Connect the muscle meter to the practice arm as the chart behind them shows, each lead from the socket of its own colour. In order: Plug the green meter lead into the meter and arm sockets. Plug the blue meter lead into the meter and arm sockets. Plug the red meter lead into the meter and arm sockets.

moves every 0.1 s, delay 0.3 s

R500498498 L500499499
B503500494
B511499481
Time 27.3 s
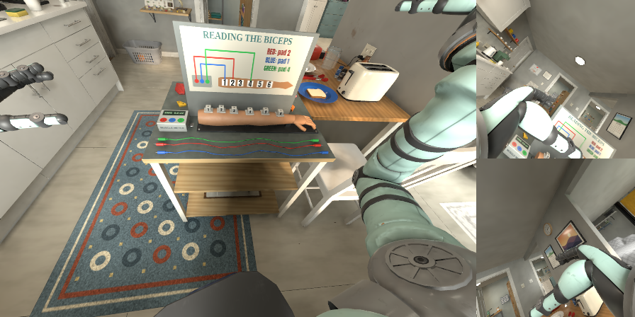C551 R575501339467496594586457528081t513490603i518589604m503590605e595582303 L436535300579491561561523425080t513510603i518411604m503411605e392602217

B522497464
B530495449
B535494441
R502500502 L502498501 B536494440
B532495446
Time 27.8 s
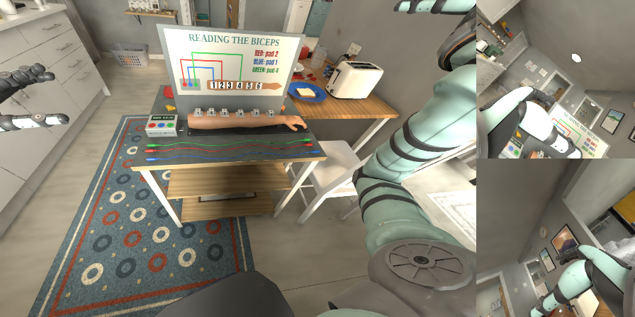C551 R575500340467496594586457528081t513490603i518589604m503590605e593582305 L436535301578491561562523425080t513510603i518411604m503411605e392602214

B525496457
B515498474
hold
hold
hold
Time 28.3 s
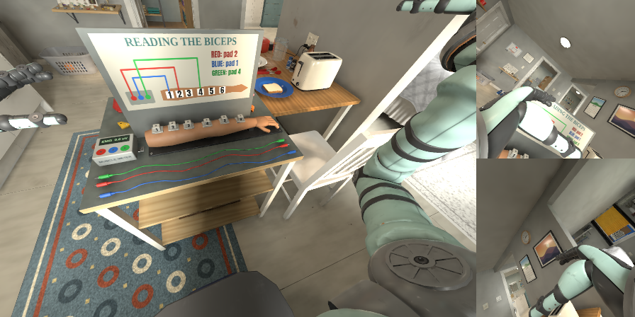C552 R576501339467497594586457529081t513490603i518589604m503590605e594581301 L437535299579492561561523424080t513510603i518411604m503411605e392602213

hold
hold
hold
hold
hold
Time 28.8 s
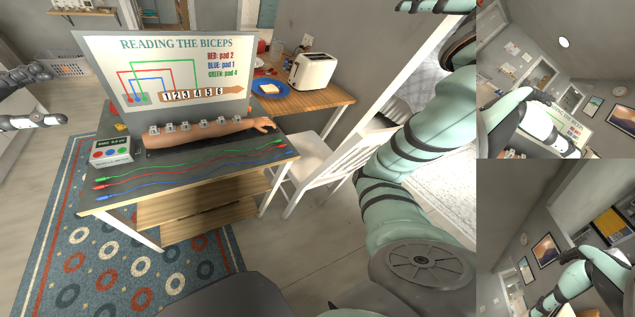C551 R576501339467496594586457528081t513490603i518589604m503590605e595582303 L437534300579491561561523425080t513510603i518411604m503411605e392602217

R500498498
Li499500500m500511500
Li497500500m500533492
Li496500500m501547473
Li496500500m502539461
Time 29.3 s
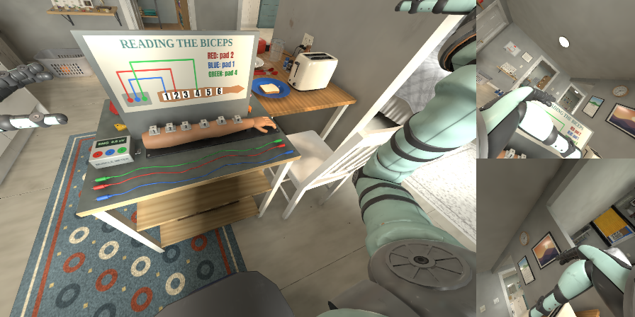C551 R576501339467496594586457528081t513490603i518589604m503590605e595582303 L437534300579491561561523425080t513510603i518411604m503411605e392602217

Lm502520467
hold
Lm500501493
hold
Lm500500499
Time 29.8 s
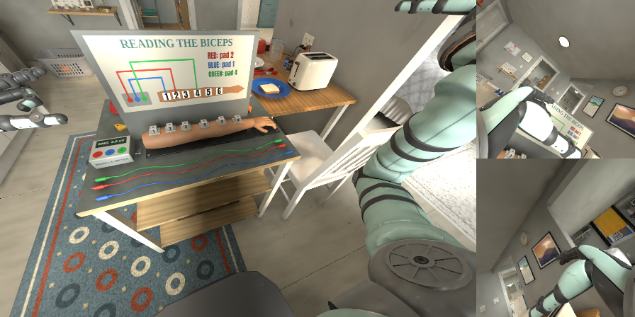C551 R576501339467496594586457528081t513490603i518589604m503590605e595582303 L437534300579491561561523425060t513510603i513412604m505463566e392602217

Ri499500500m500489500
Ri497500500m500467492
Ri496500500m501452473
Ri496500500m502461461
Rm502480466
Rm501495482
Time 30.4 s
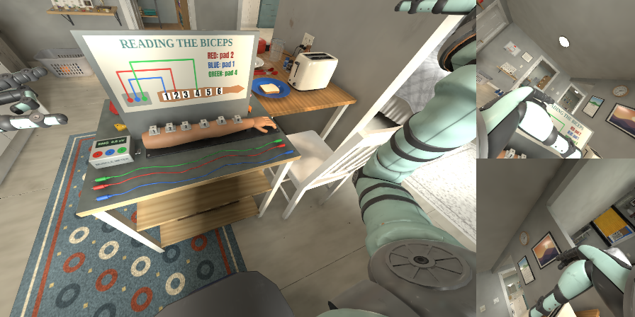C551 R576501339467496594586457528075t513490603i516589604m503566602e595582303 L437534300579491561561523425060t513511603i513412604m505463562e392602217

hold
hold
R499504501498499496500t500504501i500495501 L498502500498500504500t500496501i500504501
R497512504495498492500t500510501i500490501 L495507501495499509500t500490501i500510501
R495523508491498485500t500512501i500488500 L490514503490499515500t500488501i500512501
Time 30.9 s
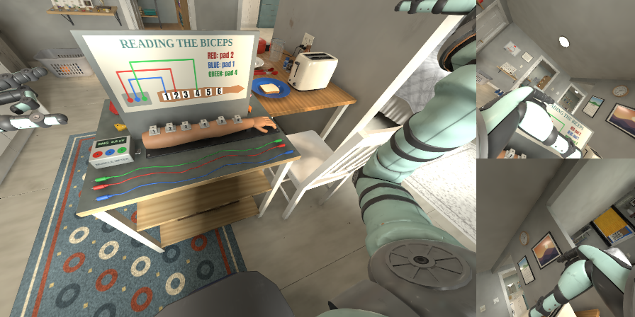C551 R576501339467496594586457528060t513490603i513588604m505537563e595582303 L437534300579491561561523425060t513511603i513412604m505463562e392602217

R492532512487496479500t500513500 L486520506486499521500t500487500i500509499
R491538514484495475500t500511500i500492499 L485522507485498525500t500488500i500508499
R490541516483495474500t500512500i500489500 L485524508484498527500t500488500i500510500
R490542517483495473500t500512500i500487500 L485525508483498527500t500487500i500512500
R490542517484495473500t500510500i500488500e519496481 L485526508482498528500t500489500i500512500
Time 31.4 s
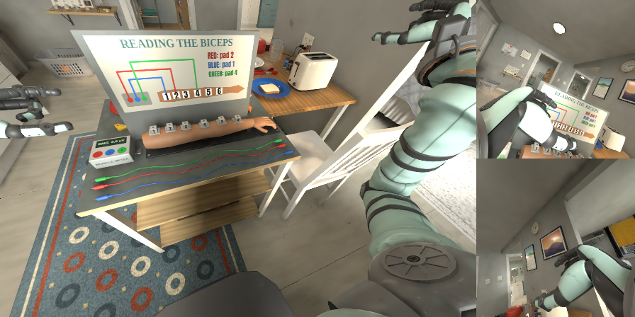C551 R573514344465521591570441540039t513504605i513574605m505537563e600587296 L432543303576523561556526421038t513496605i513426605m505463562e381590211

R489542517483495473500t500509500i500495500 L485525509482498528500t500491500i500505500
R489542517483495473500t500502500i500496500 L485525509483498527500t500498500i500505500e497472519
R488544518483495474500t500503500 L485527509483498527500t500497500e501481525
R487545518483495474500t500503499i500496499 L485528509483498528500t500497499i500506499e503486529
R487547519483495474500t501515496i502486496m500500498 L485530510483498528500t501486496i502514496m500500498
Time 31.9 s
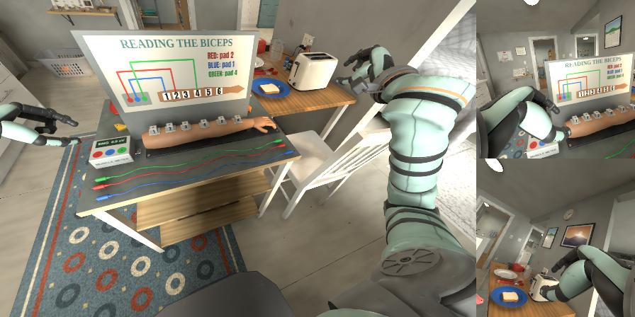C551 R567537353477559577535431563017t513518605i513559605m505537563e611587285 L423559307551570549546526415016t513481605i513440605m505464562e372565210

R486549520484495474500t500503500i500498500m500500499 L484532511483498528500t500499500i499500500m499500500
R486550520484494474500t501511497i501490497m500500498 L484534511483498527500i499496501m500500501
R486551520484494475500t499494502i498507502m500500501 L484535511483498527500m500500501
R485551520484495475500 L484536512483498528500
R485552520485495475500i499508502 L484536512484498528500
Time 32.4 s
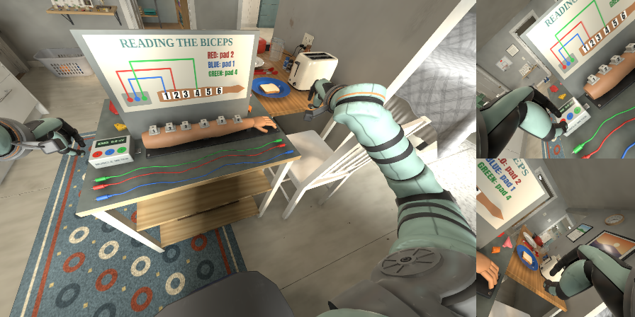C551 R560568364512585551493449586004t513527603i514551604m505537562e614578287 L412579313499598518537517409005t513474603i513448604m505464562e374558225

R486549519486495476500 L485536511485498526500
R486545517486496478500t500499500 L486533510486498523500
R489533512490497483500 L490524507489499518500
R493519507494497490500 L494516503494500511500
R496507503498498495500 L498507500498500505500
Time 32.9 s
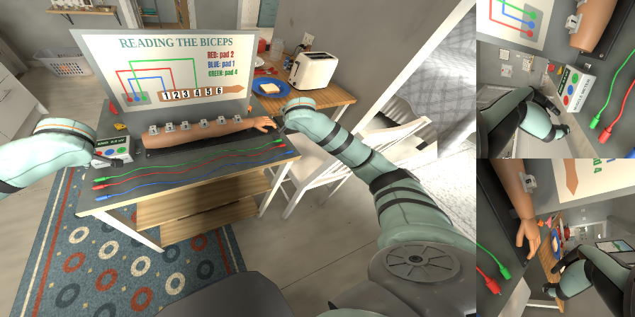C552 R554597374550582529469486594012t513522605i513556605m505537562e602579298 L401599318451586487535505406011t513478604i513444605m505463562e382563242

hold
R500497499500500500500 L501499499500500500500
R500498499
hold
hold
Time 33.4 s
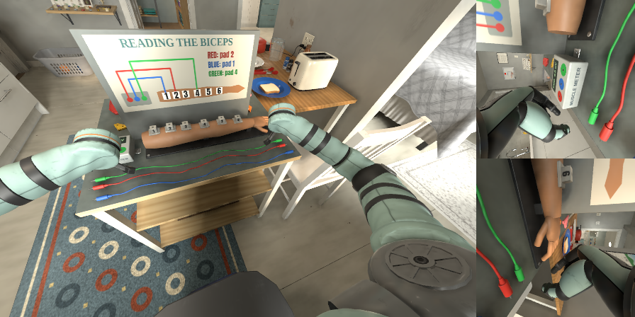C551 R552605377560576524465498594012t513522605i513557605m505537562e594582303 L398605319439577479535502406011t513478604i513444605m505463562e387567247

hold
R500496498 L501498498
R500496498 L501497498
R500497498
hold
hold
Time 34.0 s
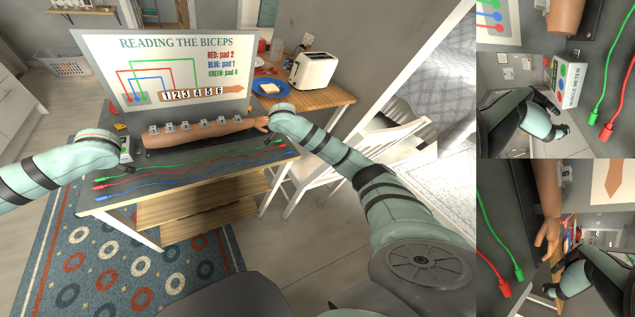C551 R552605377560576524465499594012t513522605i513557605m505537562e594582303 L398605319439577479535502406011t513478604i513444605m505463562e387567247

R500503499 L500503498
R500509498 L500509497
R500517497 L500517496
R500524497 L500523495
R500525497 L501525496
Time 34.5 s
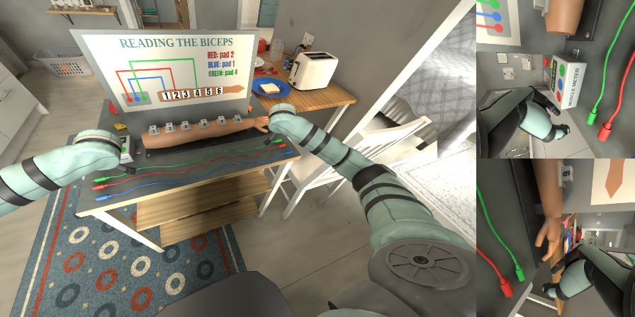C551 R552605377560576524465499594012t513522605i513557605m505537562e594582303 L398605319439577479535502406011t513478604i513444605m505463562e387567247

R499522498 L500523496
R500516498 L500517497
R500511498 L500511498
R500506499 L500505499
R500502499 L500502499
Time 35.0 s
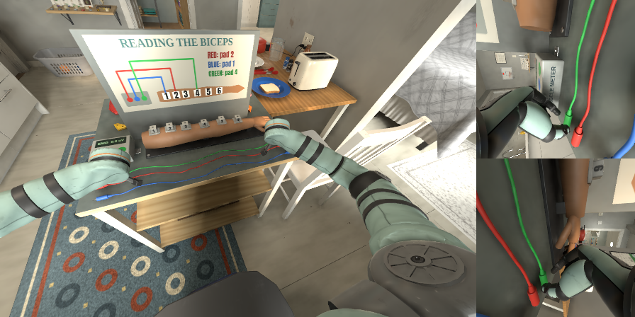C552 R552619376560576524465499594012t513522605i513557605m505537562e594586300 L398619318439577478535502406011t513478604i513444605m505463562e388573246

hold
hold
Rt502499500
Rt502503500i500497500 Lt502497500i501503500
Rt502505500i501495500 Lt502495500i501505500
hold
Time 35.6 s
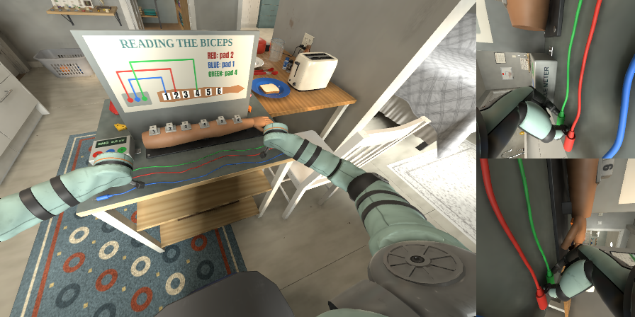C551 R552621377560576524465498594012t511523604i512557605m505537562e593588300 L398621318439577479535502406011t511477604i512444605m505463562e389575246

Rt502505500i501494500 Lt501495500i500506500
Rt502505500i501493500 Lt501495500i501507500
Rt501505500i501492500 Li501508499
Rt501505500i501491499 Lt501495500i501510499
Rt501505500i502489499 Lt501495500
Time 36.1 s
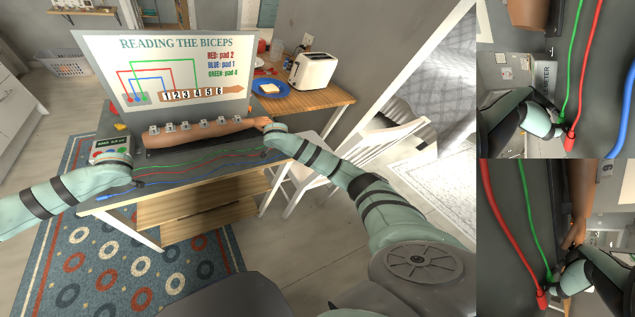C551 R552621377560576524465498594008t511526604i512556606m505537562e593588300 L398621318439577479535502406007t511474604i512446606m505464562e389575246

Rt501502500i502488498 Lt501496499i501509498
Rt501508497i502486495m500500499 Lt502488495i503516493m500500498
Rt503516493i504479491m500500497 Lt503481491i505524489m500500497
Rt503522490i505474488 Lt503480491i505525488
Rm500500497 L500501498i505525489m500500497
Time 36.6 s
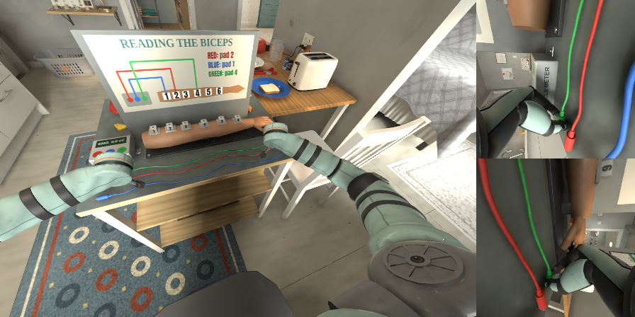C551 R552621377560576524465498594002t512530605i513552607m505537562e593588300 L398621318439577479535502406002t512470605i513448607m505464562e389575246

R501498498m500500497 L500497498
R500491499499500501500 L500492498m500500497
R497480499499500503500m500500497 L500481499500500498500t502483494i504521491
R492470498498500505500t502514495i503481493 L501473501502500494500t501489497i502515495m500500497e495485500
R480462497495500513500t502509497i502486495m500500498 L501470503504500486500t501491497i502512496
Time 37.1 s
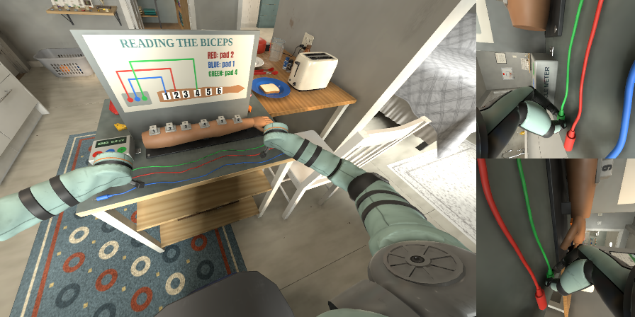C551 R552621377560576524465498594000t512532604i513551607m505537559e594588300 L398621318439577479535502406000t512469604i513449606m505463559e389575246

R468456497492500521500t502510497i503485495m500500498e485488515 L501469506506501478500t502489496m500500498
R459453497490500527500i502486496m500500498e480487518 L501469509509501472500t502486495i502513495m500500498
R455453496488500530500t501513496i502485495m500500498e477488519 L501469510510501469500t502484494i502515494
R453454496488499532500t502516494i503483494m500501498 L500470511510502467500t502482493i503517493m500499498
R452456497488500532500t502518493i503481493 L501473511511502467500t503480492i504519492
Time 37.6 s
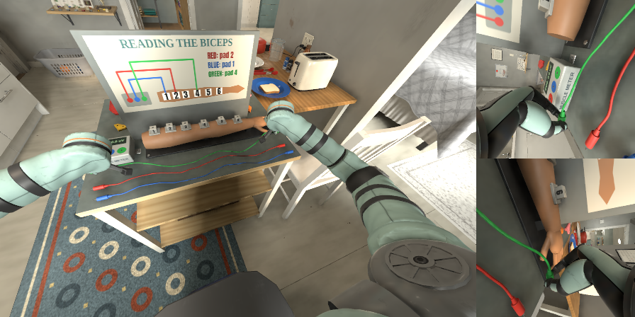C551 R543605376543588518465498594001t513530605i513550606m505537555e591584304 L399608320456588484534500406001t512471605i513451606m505463555e384567243

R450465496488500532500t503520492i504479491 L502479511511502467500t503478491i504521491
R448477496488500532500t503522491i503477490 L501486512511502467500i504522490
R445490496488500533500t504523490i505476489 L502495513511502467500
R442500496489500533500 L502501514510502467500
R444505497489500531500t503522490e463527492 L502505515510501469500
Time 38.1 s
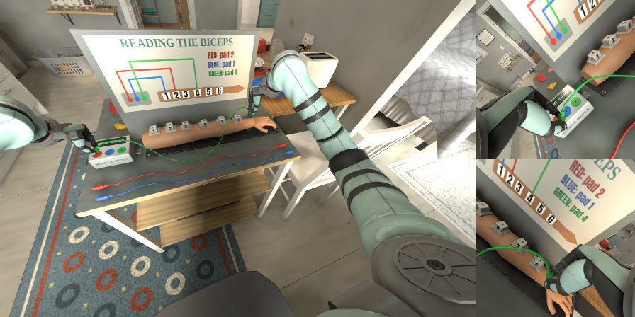C551 R515583373486599495465500594001t512530604i513550606m506538553e578578312 L402594327514599503531498405001t512470604i513451606m505462553e378564234

R450507499490500527500 L502507515509501472500
R463510503494501519500 L500510514507501480500
R477513507497501512500 L498512513504500489500t506478491
R489511508 L499510510t506481493i502519492
R497508506 L500507507501500499500t506479491i503521490
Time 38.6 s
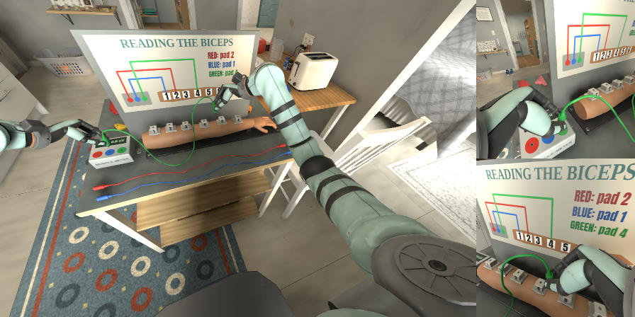C551 R486581371439576476464501593001t512530604i513549606m506538553e560588311 L405594335563576517527499404001t511470604i515451606m505462553e382577232

R500503502t503519493i504480492 Lt505481493i502519492
Rt502513496i502486495 Lt504487495i501513495
Rt502511497i502489496 Lt503489497i501510497
Rt502512496
L501499499i502511496
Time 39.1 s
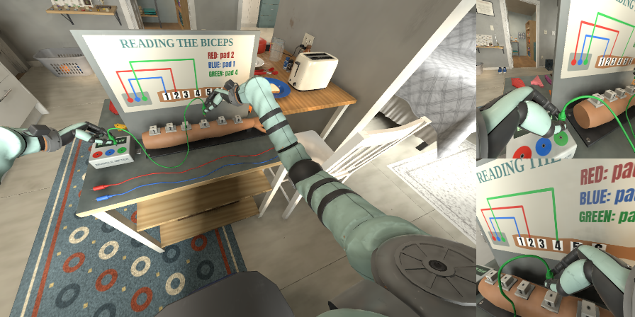C551 R476586374429565473465500594001t512530604i513549606m506538553e555590309 L404599341574564520526500403001t512470604i513451606m505462552e386581237

hold
R501499500
R502499500 L501498500
hold
hold
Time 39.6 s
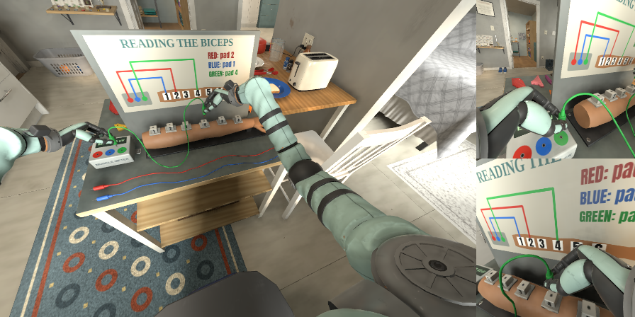C551 R476586374429565473465500594002t512530604i513550606m506538553e555590309 L404599341574564520526500404002t514471605i513450606m505462552e386581237

hold
R498504498500500499500 L503506498
R496510497500500498500 L505512498500499501500
R497507497 L504508498
hold
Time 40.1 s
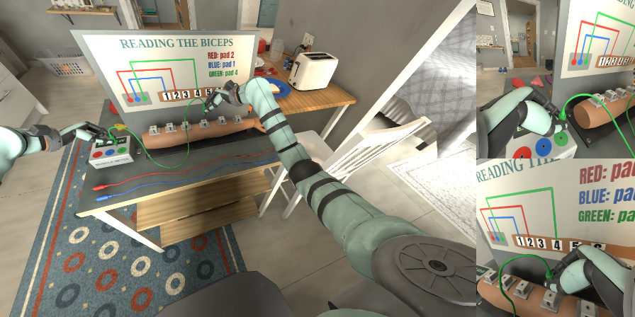C551 R476587375429565473465500594002t512530604i513550606m506538553e555590309 L404599341574564520526500404002t514471605i513451606m505462552e387581237

Lt500488496
L501498499
R501499499
R501500499 L501500500
R501502499 L501501500
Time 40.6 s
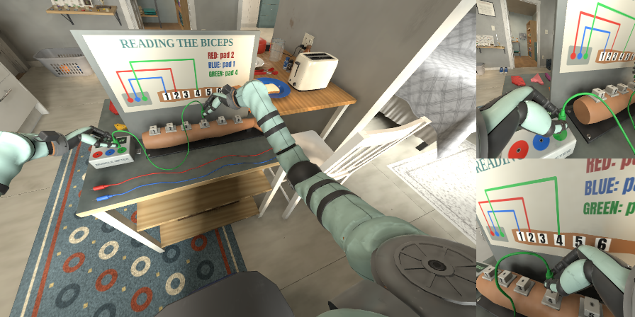C551 R475589374430566473465501594002t512530604i513550606m506538553e554591309 L405603341573565521527500404002t513471605i513450606m505462552e387583236

R501503499 L501502500
R501502499 L501502499
R501502499 L501502499
R501502499 L501502499
hold
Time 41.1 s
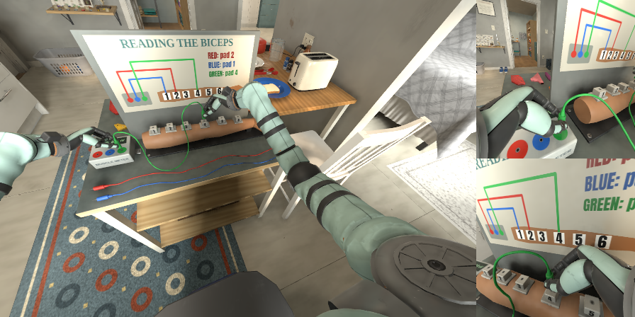C551 R475591374430566473465501594002t512530604i513550606m506538553e554592308 L405604342573565521527500404002t513471605i513450606m505462552e388584237

Rt502513496i502487496 Lt501487495i502512496
Rt502515495i502485495 Lt501485494i502514495
Rt502517493i503482493 Lt501483494i502517494
R501500499t502518493i504480492 Lt501482493i503519493
Rt502520492i504478491 Lt502480491i504521491
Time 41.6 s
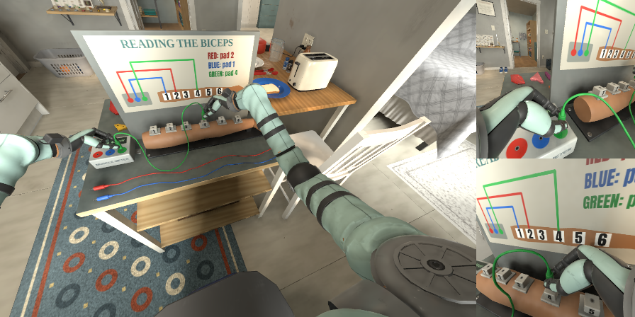C551 R475592374430566473465500594001t513530604i513550606m506538553e554592308 L405605342573565521527500404001t513470604i513450606m505462552e388584237

Rt503522490i505476489 Lt502478491i504523490
Rt502522490 Lt502479491i504522490
L501500499t501481492i503521491
Rt502521491 L501502499i502520491
L501502499t501482493i502519492
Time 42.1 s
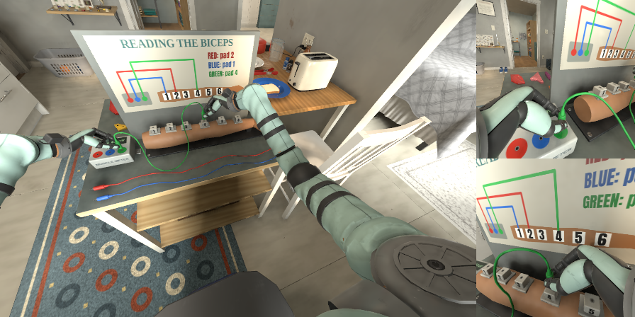C551 R475592374430566473465500594001t513531604i513550606m506538553e554592308 L405605342573565521527500404001t513470604i514450606m505462552e388584237

L501502499
L501502500t501483493
Li503518493
hold
hold
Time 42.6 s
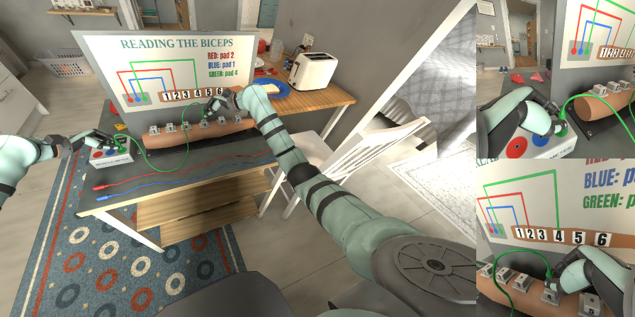C551 R475592375430566473465500594001t513531604i513550606m506538553e554592308 L405606342573565521527500404001t513470604i514450606m505462552e388585237

hold
hold
R501503499 L502499500t501483494i496518492
R501507499t503528486i506471485 L502501500t503476489i498525487
R501509499t503529485i506470484 L502504500t504472486i500529484
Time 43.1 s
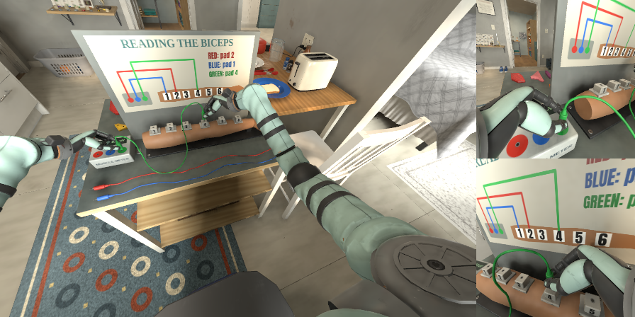C551 R475592374430566473465500594001t513531604i513550606m506538553e554592308 L405607341573565521527500404001t514470604i520451606m505462552e388585237

R501509499 L502508500
R500511499 L502510500t504472486
R500512500 L502511500
R500510500 L502511500t501473486i505530483
hold
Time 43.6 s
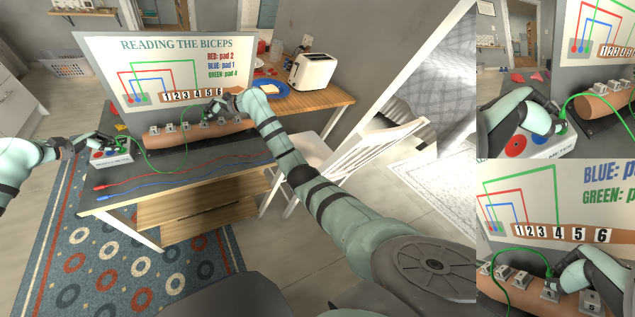C551 R475594375429565474465500594000t514531604i514550606m506538553e554594308 L405608342573565522527501404000t515469604i514451606m505462552e388586238

Rt502527486i505468482
hold
hold
R499504500 L502502500
R499501499 L502499500
R500498499 L502497501
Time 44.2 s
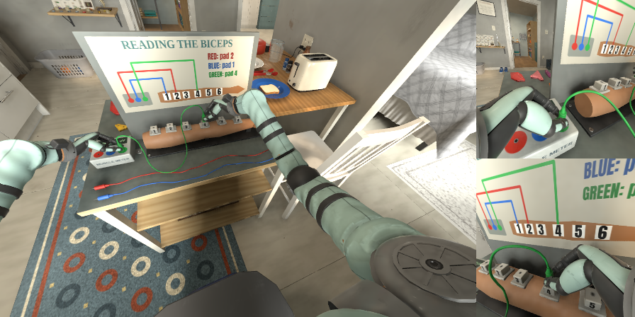C551 R475595375429565474465500594000t515532604i514550606m506538553e554594308 L405609342573564522527501404000t516469604i514450606m505462552e389587238

R500495499t501521491i503475489 L502495500t501479491i504524489
Rt501508497i501491497 Lt501492498i501508498
Rt501500500i500501500 Lt501500500i500499500
Rt501499500i500502500 Lt501500500i501498500
Ri500502500 Lt501501499i500498499
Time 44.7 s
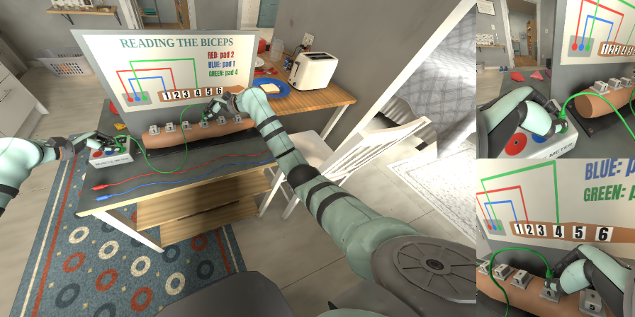C551 R475594374430566473465501594001t513531604i514550606m506538553e554593307 L405608341573565521527500404001t514470604i513451606m505462552e389586237

Rt501499500i500502500 Lt501501499i500498499
Rt501495499i500505499m500500501 Lt501505500i500494500m500500501
Rt500490500i499507499m500499505 Lt499510500i499493500m500500502
Rt499492500i499505499 Lt498507501m500502506
Rm500500505 Lm500501507
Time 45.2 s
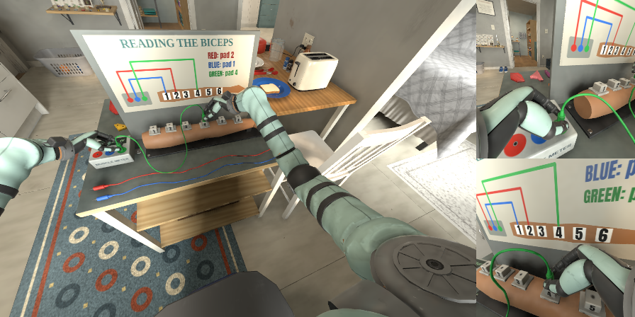C551 R475594374430566473465501594005t513528604i514553606m506538553e554593307 L406607341573565521527500404005t515472604i514447605m505462552e388586236

R501498499m500500505 L500498499m500501506
R504495500 L498495498t499500500i500501500m500500504
R509492501m500499503 L494492497i500501500
R516487502501500498500m500500501 L490487494500500502500
R525483502502500495500m500500501 L488483490498500506500m500499501
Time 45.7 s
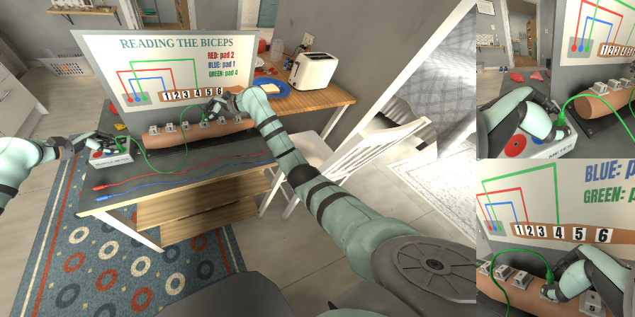C551 R475594374430566473465501594016t513520604i513559605m506537560e554593307 L405607341573565521527500404015t513480605i513441606m505464560e389586236

R538484498504500488500 L493483483496500513500
R549487492507500480500e530489504 L500486477494499520500
R556490487510500474500 L507489472491498526500
R560493485510499471500t500502500i500498500 L511492470490498530500t500499500i500501500
R561496485510499470500t500506499i500494499 L512495471489498532500t500494499i500506499
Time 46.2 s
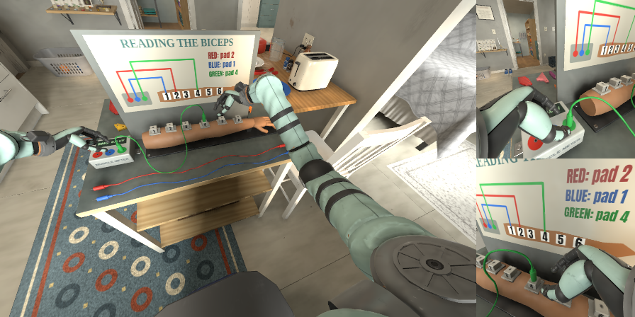C551 R487588375436573476465501594016t513520604i513559605m506537562e563589309 L401601337566573519527500404015t513480605i513441606m505463562e384580233

R560501486511500469500t500501500i500498500 L512497472489498532500t500498500i500502500
R556510486511500469500t501507498i501493498e534492489 L511501473489498531500
R554518486511500468500t501516495i502485495m500500497e530498485 L510505474489498531500
R553524486511500468500t500501500i500498500m499500500 L510507475489498532500
R552527486511500468500t499494502i498507502m500500501 L511508475489498532500
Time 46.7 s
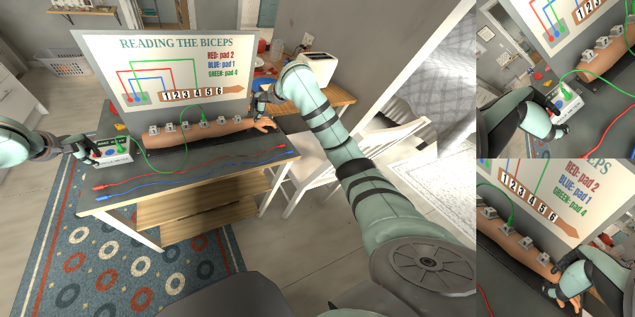C551 R523587368489599498466498594011t513523604i513556605m506537562e585581308 L404599320510599503532500405011t513477604i513444605m505463562e376566228

R550527487511500469500i498510503 L511508476489498531500
R546525488510500471500i499506501m500500501 L509507479489498529500
R535519490507500478500 L507505485492499522500
R522512493504500486500 L505503490495500514500
R510505496502500493500 L502502494497500507500
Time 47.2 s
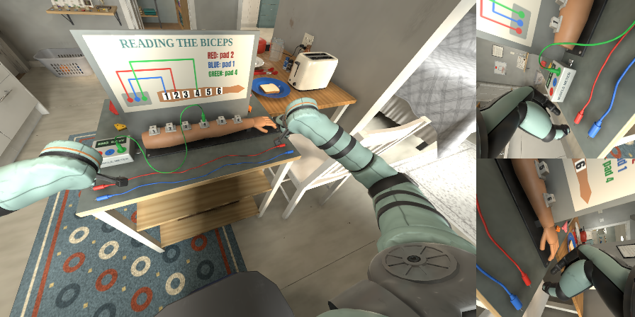C551 R551599363540590517465497594009t513524604i513554605m505537562e603581297 L407603307459590486536501407012t513478605i513444606m505463562e380562238

hold
hold
hold
R500499498
hold
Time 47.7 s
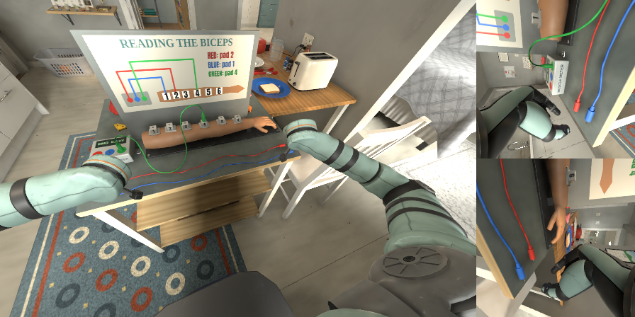C551 R562605361559577524464498593012t512522604i513557605m505537563e608581291 L408605302440577478536502407012t513478605i513444606m505463562e384562245

L500498498
hold
L500499498
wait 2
R500503499 L500503499
R500509499 L500509499
R499516499 L500516499
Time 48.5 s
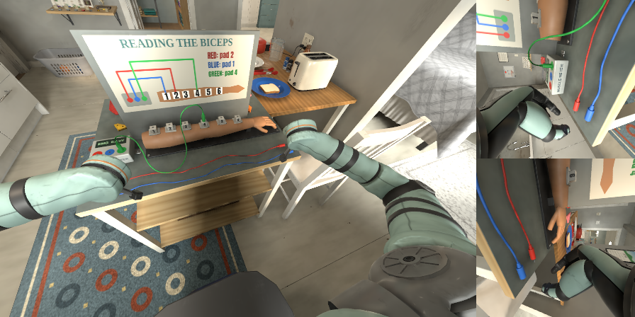C551 R562605360559577524464498593012t512522604i513557605m505537563e608581291 L408605302440577478536502407012t513478605i513444606m505463562e384562245

R499522500 L500522499
R499524499 L500524499
R499521499 L500521499500500500500
R499515499 L499515499
R500510499 L500510498
